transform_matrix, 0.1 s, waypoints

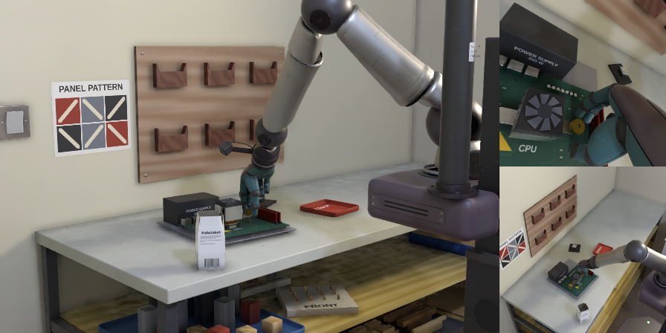R 531 175 54, -1 0 -100, 95 -32 -1, 34, tips 14 22 124, 23 71 126, 6 71 126, -10 40 66, -22 39 59. Base. Camera -819 1132 445, 81 -57 -17, -58 -82 0
matrix: 0.320 0.947 -0.013 0.531 0.947 -0.320 0.003 0.175 -0.002 -0.013 -1.000 0.054; gripper: 0.034; thumb: 0.014 0.022 0.124; index: 0.023 0.071 0.126; middle: 0.006 0.071 0.126; ring: -0.010 0.040 0.066; little: -0.022 0.039 0.059
base: 0.000 0.000 0.000

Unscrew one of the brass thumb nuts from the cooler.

matrix: 0.609 0.793 -0.006 0.532 0.793 -0.609 -0.002 0.178 -0.005 -0.004 -1.000 0.056; thumb: 0.014 0.023 0.124; index: 0.024 0.072 0.125; little: -0.021 0.039 0.059
base: -0.001 0.000 0.000
